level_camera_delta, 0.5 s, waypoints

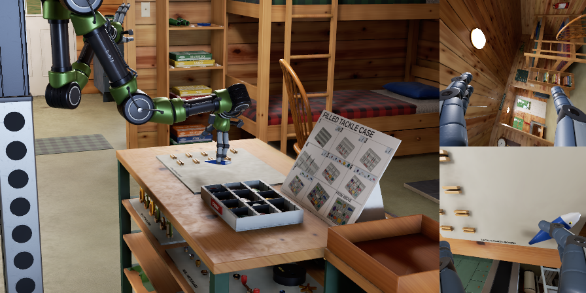R -17 625 2243, -24 97 7, 41 17 -89, 126, tips 0 -104 126, 12 50 146, -12 78 145. L -382 240 2857, 35 -29 89, 10 96 27, 126, tips 0 75 145, 12 -74 147, -12 -74 147. Base. Camera 718, 0 26 97, 100 -1 0

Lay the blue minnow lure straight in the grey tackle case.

R551487370493453435499t500500500i500507499m500494502 L499499499i500500500m500500500 B500500500
